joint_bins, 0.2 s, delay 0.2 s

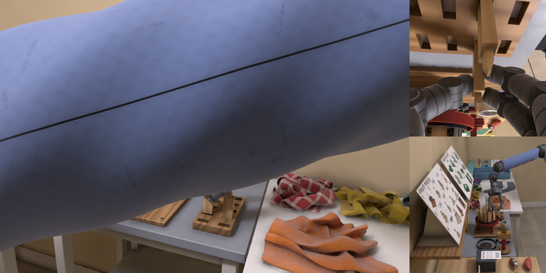R joints 122 51 -123 106 -53 49 -45, 691 -216 89, -26 56 -79, -94 -35 5, 7, tips 0 -15 176, 15 15 178, -15 14 178. Torso joints 454. Base. Camera 141 -580 395, 79 56 -24, 59 -81 3

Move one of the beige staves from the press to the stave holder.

127 128 128 128 129 127 128 0 128 128 128 128 128 128 128 128 128 128 128 128 128
